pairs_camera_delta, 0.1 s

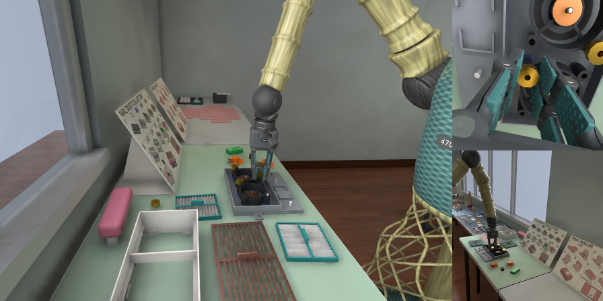R 109 69 822, -4 93 37, -100 -6 4, 21. Base. Camera 426, 4 -93 -36

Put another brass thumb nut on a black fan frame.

position x=+1 y=+3 z=-1 rotation rx=-0.1 ry=-0.2 rz=-0.1 grip=-4
